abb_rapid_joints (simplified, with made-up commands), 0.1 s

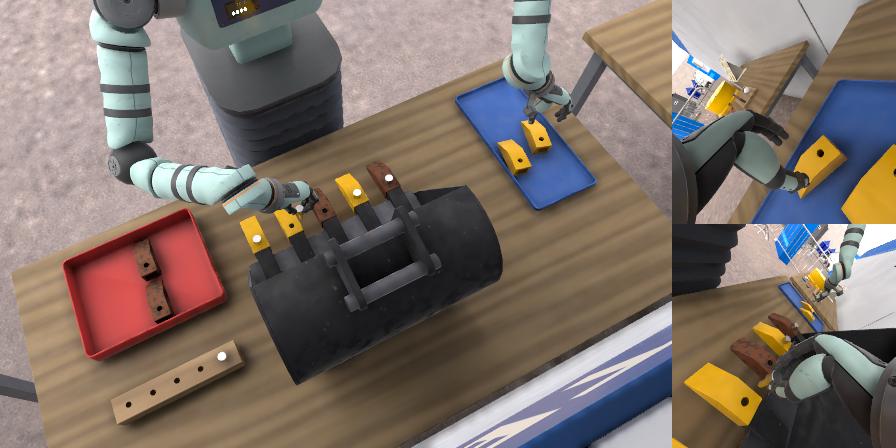R joints 31 29 -25 103 102 -105 -11, 408 -95 139, 0 0 -100, 0 100 0, 10, tips 13 28 104, 20 52 106, 5 50 105. L joints 80 78 -121 93 -145 65 -69, 434 524 87, 0 0 -100, -32 -95 0, 52, tips 12 -7 104, 18 -71 106, 3 -71 105. Torso joints 343. Base. Camera 895 -206 1051, -41 16 -90, 44 90 -4
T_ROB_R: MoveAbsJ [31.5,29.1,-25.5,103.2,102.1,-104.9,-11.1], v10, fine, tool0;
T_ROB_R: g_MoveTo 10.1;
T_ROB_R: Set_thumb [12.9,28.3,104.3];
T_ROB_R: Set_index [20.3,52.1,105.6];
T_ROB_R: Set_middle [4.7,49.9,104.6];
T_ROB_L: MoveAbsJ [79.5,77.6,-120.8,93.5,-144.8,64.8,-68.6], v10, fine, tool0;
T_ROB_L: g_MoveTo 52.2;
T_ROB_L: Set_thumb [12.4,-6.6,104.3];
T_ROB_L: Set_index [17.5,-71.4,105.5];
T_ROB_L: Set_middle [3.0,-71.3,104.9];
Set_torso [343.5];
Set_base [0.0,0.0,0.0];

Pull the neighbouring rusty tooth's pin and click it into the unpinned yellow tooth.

T_ROB_R: MoveAbsJ [29.5,30.3,-23.4,103.0,103.5,-106.0,-13.3], v150, fine, tool0;
T_ROB_R: g_MoveTo 0.0;
T_ROB_R: Set_thumb [13.9,37.3,101.3];
T_ROB_R: Set_index [18.3,44.1,102.6];
T_ROB_R: Set_middle [4.7,46.8,103.6];
T_ROB_L: MoveAbsJ [79.3,77.5,-120.8,93.2,-144.7,64.6,-68.5], v20, fine, tool0;
T_ROB_L: g_MoveTo 52.3;
T_ROB_L: Set_thumb [12.3,-6.7,104.3];
T_ROB_L: Set_index [17.5,-71.4,105.6];
Set_torso [344.3];
Set_base [0.1,0.0,0.0];
